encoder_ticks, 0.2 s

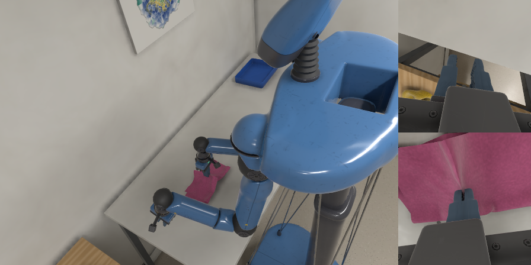R joints -28 16 85 -1 -99 25, 490 -5 864, 3 0 -100, 4 -100 0, 2. L joints 23 3 118 7 -104 -111, 470 354 962, 31 0 -95, -95 0 -31, 23. Torso joints 738. Base. Camera -194 735 2086, 50 -54 -68, -82 -55 -16
1734,2230,3013,2039,921,2337,2,2315,2087,3387,2132,860,788,23,738,0,0,2048

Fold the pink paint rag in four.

1736,2229,2982,2043,954,2335,0,2315,2087,3387,2132,860,788,23,738,0,0,2048
